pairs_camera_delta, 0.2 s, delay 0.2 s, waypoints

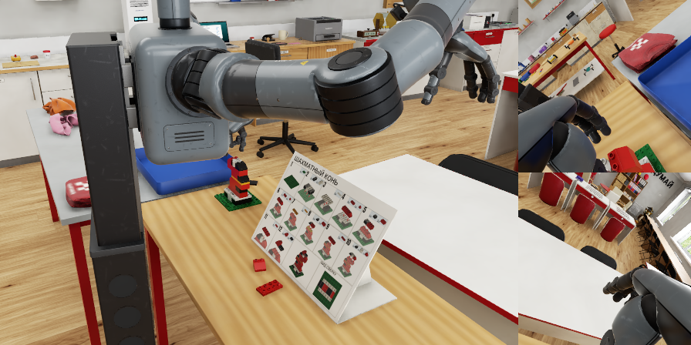R 382 -151 905, 0 91 41, 95 -12 27, 96, tips 17 -13 122, 29 106 123, 6 107 125, -18 107 121. L -92 -81 1600, 0 92 40, 86 -20 46, 48, tips 16 -14 123, 26 -79 125, 6 -79 125, -13 -40 66. Base. Camera 760, 0 -91 -40

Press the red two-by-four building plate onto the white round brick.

R: position x=+0 y=+0 z=+0 rotation rx=-0.1 ry=-0.1 rz=+0.4 | L: position x=+0 y=+0 z=+0 grip=+18 thumb thumb_x=+1 thumb_y=+26 thumb_z=-1 index index_x=+2 index_y=-23 index_z=+0 middle middle_x=+0 middle_y=+35 middle_z=-44 ring ring_x=+0 ring_y=+0 ring_z=+0 | base forward=+0 left=+0 turn_left=+0.0
